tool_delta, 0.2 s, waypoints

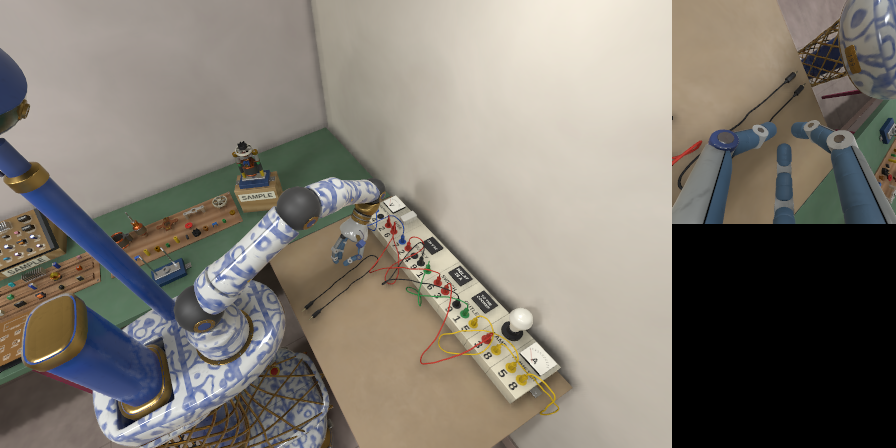R -75 910 617, -45 80 -40, -85 -24 48, 21, tips 0 -19 147, 16 9 147, -16 10 147. Base. Camera 1052, -8 76 64, 99 10 0

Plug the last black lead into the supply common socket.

R520490543494516489501t500500500i499500499m500500500 B500500500
